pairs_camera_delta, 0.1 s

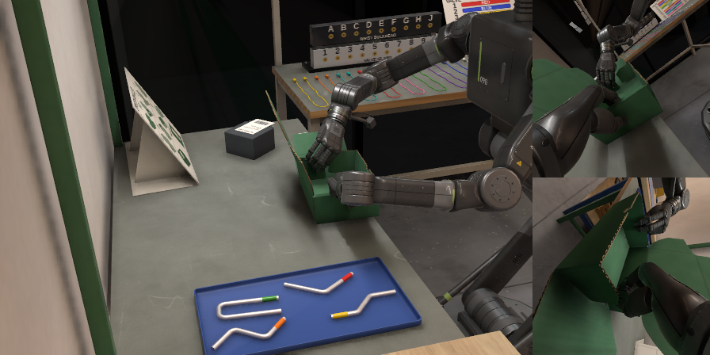R 146 -28 1742, -51 78 36, 3 44 -90, 0, tips 15 38 123, 22 51 126, 4 49 123, -12 48 120, -27 53 109. L 210 66 1531, 6 63 77, 12 76 -64, 5, tips 15 -46 123, 24 -66 125, 6 -66 124, -11 -44 57, -22 -41 51. Base. Camera 1646, -6 -90 -44

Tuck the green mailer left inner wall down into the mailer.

R: position x=+0 y=+0 z=+0 rotation rx=+0.0 ry=-0.1 rz=+0.0 grip=+1 thumb thumb_x=-1 thumb_y=+27 thumb_z=-13 index index_x=-3 index_y=-20 index_z=-9 middle middle_x=+1 middle_y=-8 middle_z=-5 ring ring_x=+1 ring_y=-2 ring_z=-1 little little_x=+0 little_y=+0 little_z=+0 | L: position x=+1 y=+5 z=+3 rotation rx=+0.5 ry=+0.2 rz=-0.5 grip=-5 thumb thumb_x=+3 thumb_y=-29 thumb_z=-16 index index_x=-1 index_y=+12 index_z=-4 middle middle_x=+0 middle_y=+11 middle_z=-5 ring ring_x=+0 ring_y=+1 ring_z=-1 little little_x=+0 little_y=+0 little_z=+0 | base forward=+0 left=+0 turn_left=+0.0
